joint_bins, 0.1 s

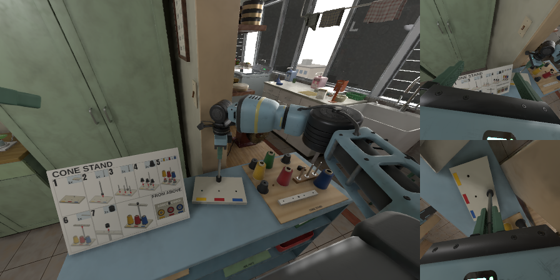R joints 109 30 -102 73 98 -84 153, 570 -209 192, 0 0 -100, 94 -35 0, 11. L joints 16 130 28 124 -69 36 31, 436 234 533, 78 -34 -53, -43 -90 -5, 110. Torso joints 498. Base. Head -17 34. Camera 123 -26 601, 79 -24 -56, -29 -96 0

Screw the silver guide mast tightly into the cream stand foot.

128 128 128 128 128 128 128 52 128 128 128 128 128 128 128 255 128 128 128 128 128 128
